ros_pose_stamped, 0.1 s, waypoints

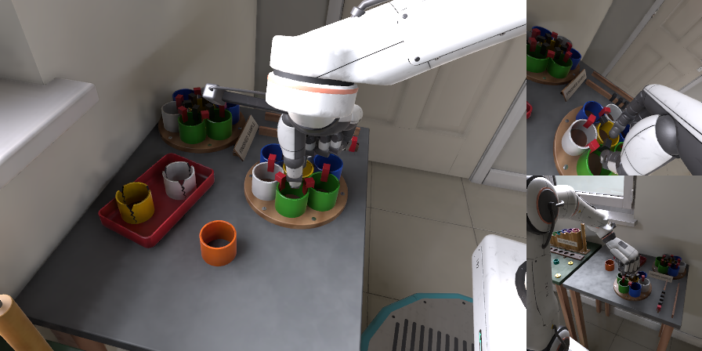R 535 2 78, 0 -6 -100, 9 -99 6, 11, tips 21 43 176, 22 90 177, 9 62 95, -14 59 84, -31 57 77. Base. Camera 432 476 493, 25 -70 -67, -93 -37 5
pose: {position: {x: 0.5352, y: 0.0021, z: 0.0784}, orientation: {x: 0.999, y: 0.045, z: -0.002, w: 0.030}}
gripper: {position: 0.0115}
thumb: {thumb_x: 0.0214, thumb_y: 0.0433, thumb_z: 0.1762}
index: {index_x: 0.0220, index_y: 0.0898, index_z: 0.1774}
middle: {middle_x: 0.0094, middle_y: 0.0625, middle_z: 0.0946}
ring: {ring_x: -0.0142, ring_y: 0.0591, ring_z: 0.0844}
little: {little_x: -0.0314, little_y: 0.0573, little_z: 0.0766}
base: {forward: 0.0000, left: 0.0000, turn_left: 0.000}

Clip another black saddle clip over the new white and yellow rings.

pose: {position: {x: 0.5389, y: -0.0072, z: 0.0984}, orientation: {x: 0.999, y: 0.043, z: -0.001, w: 0.030}}
gripper: {position: 0.0234}
thumb: {thumb_x: 0.0214, thumb_y: 0.0351, thumb_z: 0.1762}
index: {index_x: 0.0212, index_y: 0.0968, index_z: 0.1774}
middle: {middle_x: 0.0094, middle_y: 0.0625, middle_z: 0.0985}
ring: {ring_x: -0.0143, ring_y: 0.0580, ring_z: 0.0891}
little: {little_x: -0.0312, little_y: 0.0570, little_z: 0.0796}
base: {forward: -0.0001, left: 0.0000, turn_left: 0.000}
